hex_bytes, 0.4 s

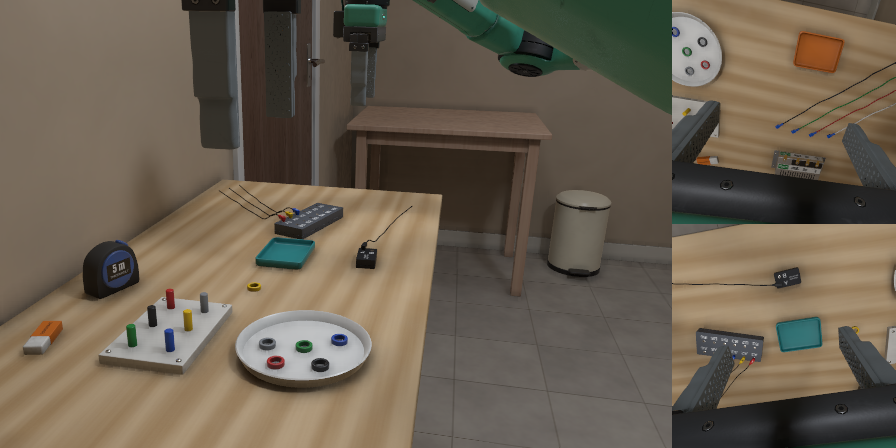R 42 104 898, -1 100 0, -18 -1 -98, 94. L -53 59 397, 0 100 0, -20 0 -98, 110. Camera 367, 1 32 95, 100 -2 0

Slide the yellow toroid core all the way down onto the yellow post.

595A93A3F7DA72369C64F8008078018008007FF000
